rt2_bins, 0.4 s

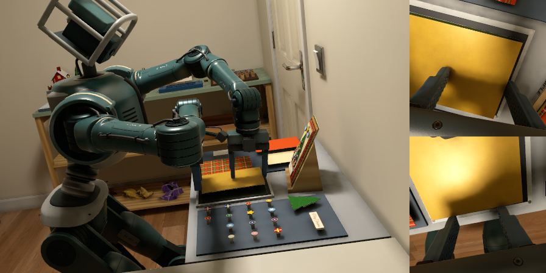R 293 -117 38, -4 2 -100, 0 -100 -2, 54. L 437 -117 42, -10 0 -100, 100 0 -10, 77. Base. Camera 388 -1293 535, -5 95 -30, 99 0 -15

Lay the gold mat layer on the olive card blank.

0 127 126 117 128 128 128 130 127 127 116 128 128 128 81 128 128 128
